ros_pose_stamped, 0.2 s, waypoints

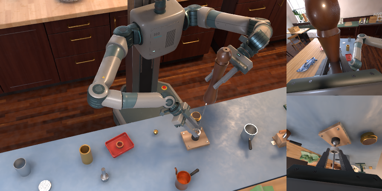R 678 -101 86, 55 46 -70, -64 77 0, 39. L 682 -111 494, 12 -88 -46, -99 -13 0, 39. Base. Camera 1253 -767 1426, -54 31 -79, 46 89 3
right_pose: {position: {x: 0.6781, y: -0.1012, z: 0.0865}, orientation: {x: -0.315, y: 0.865, z: 0.136, w: 0.366}}
right_gripper: {position: 0.0392}
left_pose: {position: {x: 0.6817, y: -0.1111, z: 0.4944}, orientation: {x: 0.644, y: -0.564, z: 0.390, w: 0.340}}
left_gripper: {position: 0.0387}
base: {forward: 0.0000, left: 0.0000, turn_left: 0.000}

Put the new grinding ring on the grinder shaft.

right_pose: {position: {x: 0.6773, y: -0.1016, z: 0.0604}, orientation: {x: -0.315, y: 0.865, z: 0.134, w: 0.366}}
right_gripper: {position: 0.0295}
left_pose: {position: {x: 0.6818, y: -0.1215, z: 0.4945}, orientation: {x: 0.643, y: -0.562, z: 0.393, w: 0.340}}
left_gripper: {position: 0.0281}
base: {forward: -0.0001, left: 0.0000, turn_left: 0.000}
